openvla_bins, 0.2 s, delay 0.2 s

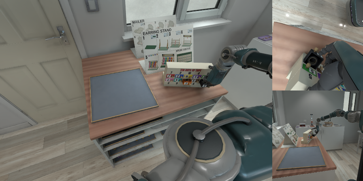R 438 -82 719, 4 -15 99, -2 99 15, 68, tips 15 -12 123, 15 99 125, 7 43 74, -10 40 66, -21 39 59. Base. Head -50 48. Camera 1421, 0 -67 -74

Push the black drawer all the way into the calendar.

128 129 130 134 128 128 158 128 131 129 128 128 128 128 128 128 128 128 128 128 128 128 128 128 128 128 128
